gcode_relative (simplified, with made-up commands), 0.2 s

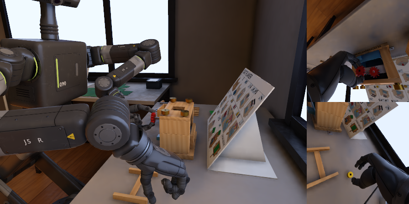R 557 -342 59, 0 0 -100, 78 63 0, 35, tips 15 22 125, 24 72 126, 6 72 125, -10 40 66, -21 39 60. L 441 -19 109, 100 3 -2, 1 34 94, 31, tips 16 -22 124, 24 -69 125, 6 -66 124, -10 -43 56, -22 -41 51. Base. Camera 640 -703 377, -26 93 -28, 97 26 -2

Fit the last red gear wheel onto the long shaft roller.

T1 G91 G1 X0.0 Y0.0 Z0.0 A0.0 B0.0 C0.0 S34.6
T2 G91 G1 X3.2 Y-0.2 Z0.2 A0.0 B0.0 C0.0 S16.3
T2 M100 (thumb) -1.1 0.2 0.9
T2 M100 (index) -0.2 1.7 -0.8
T2 M100 (middle) 0.2 -0.8 0.9
